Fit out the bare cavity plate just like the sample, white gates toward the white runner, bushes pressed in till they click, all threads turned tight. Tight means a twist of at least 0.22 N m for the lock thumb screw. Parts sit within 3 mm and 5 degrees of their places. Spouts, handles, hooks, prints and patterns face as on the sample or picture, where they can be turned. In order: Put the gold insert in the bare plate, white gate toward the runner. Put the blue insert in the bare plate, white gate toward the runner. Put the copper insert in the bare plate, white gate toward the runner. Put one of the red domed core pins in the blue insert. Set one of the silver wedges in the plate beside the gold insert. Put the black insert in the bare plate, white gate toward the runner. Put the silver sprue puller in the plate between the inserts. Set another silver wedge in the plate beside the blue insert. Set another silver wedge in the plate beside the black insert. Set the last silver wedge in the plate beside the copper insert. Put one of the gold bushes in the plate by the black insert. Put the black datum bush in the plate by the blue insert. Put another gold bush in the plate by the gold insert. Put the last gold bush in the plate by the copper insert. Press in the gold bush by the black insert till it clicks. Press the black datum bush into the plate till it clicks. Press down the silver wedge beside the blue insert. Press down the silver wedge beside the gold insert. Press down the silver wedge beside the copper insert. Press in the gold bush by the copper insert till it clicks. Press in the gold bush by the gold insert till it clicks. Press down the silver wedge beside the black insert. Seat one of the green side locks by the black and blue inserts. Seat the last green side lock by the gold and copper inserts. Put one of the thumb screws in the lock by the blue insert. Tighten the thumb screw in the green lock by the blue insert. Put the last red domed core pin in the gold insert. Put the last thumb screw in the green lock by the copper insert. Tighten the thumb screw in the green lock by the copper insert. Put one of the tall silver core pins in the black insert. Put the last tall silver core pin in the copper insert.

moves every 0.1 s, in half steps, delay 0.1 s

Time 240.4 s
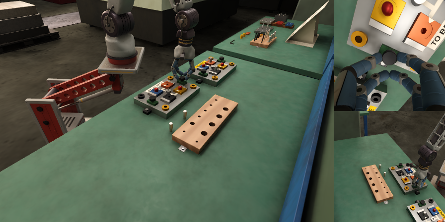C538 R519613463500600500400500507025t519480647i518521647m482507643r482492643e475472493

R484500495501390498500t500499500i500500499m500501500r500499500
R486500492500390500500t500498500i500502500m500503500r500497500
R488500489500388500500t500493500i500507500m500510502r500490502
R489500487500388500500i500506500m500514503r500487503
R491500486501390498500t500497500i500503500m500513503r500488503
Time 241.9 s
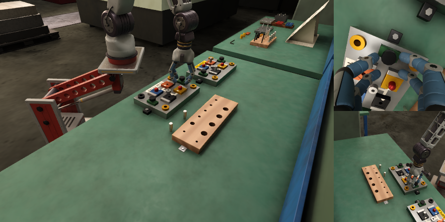C538 R518613455500600500599500488036t519474647i518526647m482525646r482475647e475473489

R516500505501390498500
R514500508500388500500
R515500511500388500500
R511500513501390498500
R508500516501390498500
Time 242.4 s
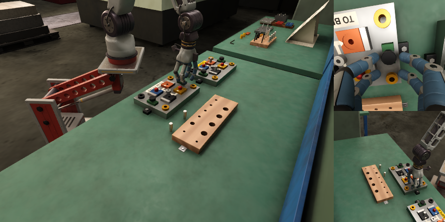C538 R522613457500600500553500585036t519474647i518526647m482525646r482475647e477474490

R505500516500390500500
R503500517500390500500
R498500516501390498500
R494500515501388498500
R492500514500396500500
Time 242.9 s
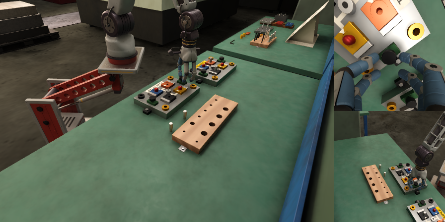C538 R523613461500600500464500593036t519474647i518526647m482525646r482475647e477473491

R494500508500434500500
hold
R500500500
hold
Rt500503500i500498500m500499500r500502500
Rt500506500i500495500m500495500r500505500
